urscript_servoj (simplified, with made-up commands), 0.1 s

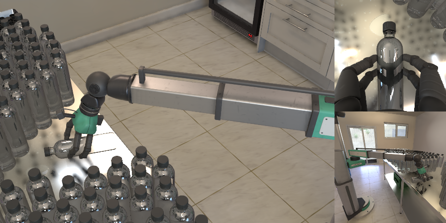R joints 75 218 218 14 -69 55, 370 -955 41, 32 -29 -90, -67 -74 0, 51, tips 18 -34 146, 18 33 146, -18 31 146, -18 -32 146. Torso joints 784. Camera 1026 -259 984, -66 -36 -66, -47 88 -1
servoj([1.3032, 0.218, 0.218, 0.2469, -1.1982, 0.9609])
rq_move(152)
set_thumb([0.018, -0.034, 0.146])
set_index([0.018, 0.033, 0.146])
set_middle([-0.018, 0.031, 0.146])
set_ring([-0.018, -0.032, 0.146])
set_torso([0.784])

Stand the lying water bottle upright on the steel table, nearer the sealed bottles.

servoj([1.3265, 0.201, 0.201, 0.3619, -1.0752, 0.8915])
rq_move(184)
set_thumb([0.018, -0.013, 0.141])
set_index([0.018, 0.005, 0.137])
set_middle([-0.018, 0.002, 0.136])
set_ring([-0.018, -0.002, 0.136])
set_torso([0.785])
